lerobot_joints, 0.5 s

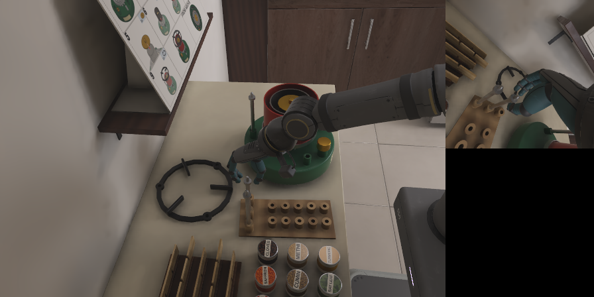R joints -52 17 -58 110 23 25 -9, 532 -7 158, 0 0 -100, 99 -16 0, 27, tips 13 19 104, 20 60 105, 5 59 105. Torso joints 498. Base. Camera 451 492 775, 17 -68 -71, -98 -16 -9
{"j1.pos": -51.6, "j2.pos": 17.3, "j3.pos": -58.4, "j4.pos": 109.9, "j5.pos": 22.6, "j6.pos": 25.0, "j7.pos": -8.8, "grip.pos": 34, "thumb_x.pos": 12.9, "thumb_y.pos": 19.3, "thumb_z.pos": 104.5, "index_x.pos": 20.4, "index_y.pos": 59.5, "index_z.pos": 105.2, "middle_x.pos": 4.8, "middle_y.pos": 59.2, "middle_z.pos": 105.5, "t1.pos": 498.3, "forward.pos": 0.0, "left.pos": 0.0, "turn_left.pos": 0.0}

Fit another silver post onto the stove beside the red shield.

{"j1.pos": -50.6, "j2.pos": 17.8, "j3.pos": -57.2, "j4.pos": 110.4, "j5.pos": 23.6, "j6.pos": 24.0, "j7.pos": -9.6, "grip.pos": 26, "thumb_x.pos": 12.9, "thumb_y.pos": 24.3, "thumb_z.pos": 104.5, "index_x.pos": 20.3, "index_y.pos": 54.5, "index_z.pos": 105.2, "middle_x.pos": 5.8, "middle_y.pos": 54.2, "middle_z.pos": 105.5, "t1.pos": 498.3, "forward.pos": 0.0, "left.pos": 0.2, "turn_left.pos": 0.0}
